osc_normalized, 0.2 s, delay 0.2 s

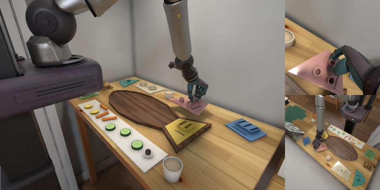R 606 -115 70, 0 1 -100, 99 -13 0, 16, tips 15 32 124, 24 63 125, 6 63 124, -10 42 56, -22 42 51. Base. Camera -49 -497 413, 58 70 -40, 76 -65 -2

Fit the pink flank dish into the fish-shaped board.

[-0.211, 0.046, 0.006, -0.008, 0.006, -0.388, 0.97, 0.000, 0.000, 0.000, 0.000, 0.000, 0.000, 0.000, 0.000, 0.000, 0.000, 0.000, 0.000, 0.000, 0.000, 0.000, 0.000, 0.000, 0.000]
